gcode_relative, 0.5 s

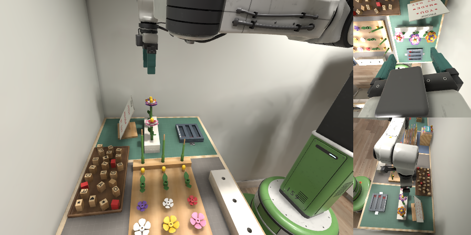R 725 -351 351, 0 0 -100, 0 -100 0, 94. Base. Camera 837 307 508, -31 -81 -49, -95 31 8

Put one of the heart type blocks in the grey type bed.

M100 (base) 41.9 -31.5 2.4
